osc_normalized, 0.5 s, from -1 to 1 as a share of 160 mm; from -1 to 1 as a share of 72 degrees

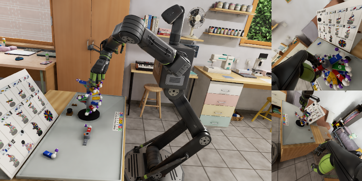R 359 -334 308, 0 0 -100, 71 70 0, 32, tips 15 23 124, 24 70 126, 6 70 125, -10 40 66, -21 39 60. L 456 180 213, 5 -2 -100, -29 -96 1, 11, tips 15 -32 124, 24 -57 126, 7 -57 125, -10 -43 56, -22 -42 51. Base. Camera 322 1056 547, -9 -92 -37, -99 5 11

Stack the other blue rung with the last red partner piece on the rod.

[0.000, 0.000, 0.000, 0.000, 0.000, 0.000, 0.34, 0.000, 0.000, 0.000, 0.000, 0.000, 0.000, 0.000, 0.000, 0.000, 0.000, 0.000, 0.000, 0.000, 0.000, 0.000, -0.002, 0.000, 0.073, 0.003, 0.002, -0.007, 0.38, -0.014, 0.207, 0.052, 0.016, -0.154, 0.025, 0.010, -0.150, 0.039, 0.001, 0.008, 0.013, -0.002, 0.006, 0.007, 0.000, 0.000, 0.000]
